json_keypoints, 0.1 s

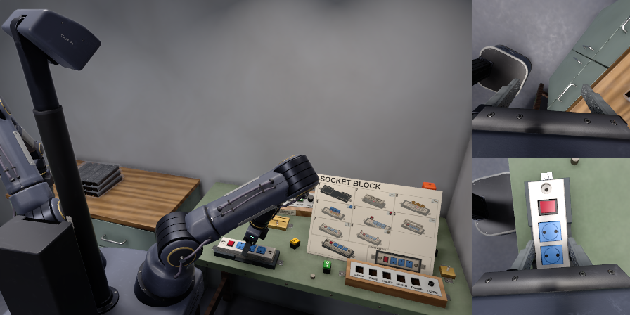R 392 -310 41, 4 32 -95, 99 -11 0, 58. L 331 471 180, 0 0 -100, 92 40 0, 110. Base. Camera -561 -511 877, 88 21 -43, 22 -97 -3
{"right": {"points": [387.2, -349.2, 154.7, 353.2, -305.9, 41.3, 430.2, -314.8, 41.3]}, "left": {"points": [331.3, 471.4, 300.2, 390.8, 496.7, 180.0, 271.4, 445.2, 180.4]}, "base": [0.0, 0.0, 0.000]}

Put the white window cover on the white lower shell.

{"right": {"points": [387.9, -349.9, 154.1, 348.7, -306.0, 40.7, 435.6, -316.1, 40.6]}, "left": {"points": [331.7, 471.3, 300.1, 391.1, 496.5, 179.9, 271.7, 445.0, 180.3]}}
